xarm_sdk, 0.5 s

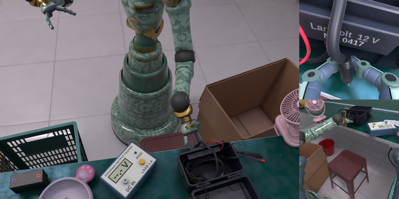R 351 -100 268, 5 97 -24, 100 -6 -3, 83, tips 0 -50 96, 0 49 97. L 385 506 36, 48 74 -47, 87 -49 12, 0, tips 0 3 93, 0 -2 93. Camera 806 612 850, -49 -35 -80, -59 80 1
right.set_servo_cartesian([351.1, -99.9, 267.6, -172.6, -76.2, 79.5])
right.set_gripper_position(850)
right.move_thumb(0.0, -49.5, 96.4)
right.move_index(0.0, 49.0, 96.9)
left.set_servo_cartesian([385.2, 505.6, 35.5, 166.0, -61.3, 73.0])
left.set_gripper_position(0)
left.move_thumb(0.0, 2.6, 92.7)
left.move_index(0.0, -1.8, 93.1)

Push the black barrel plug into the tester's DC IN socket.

right.set_servo_cartesian([351.1, -100.0, 267.6, -172.9, -76.2, 79.8])
left.set_servo_cartesian([383.4, 497.3, 48.0, 166.0, -61.3, 72.7])
left.move_thumb(0.0, 0.7, 92.8)
left.move_index(0.0, 4.3, 91.0)
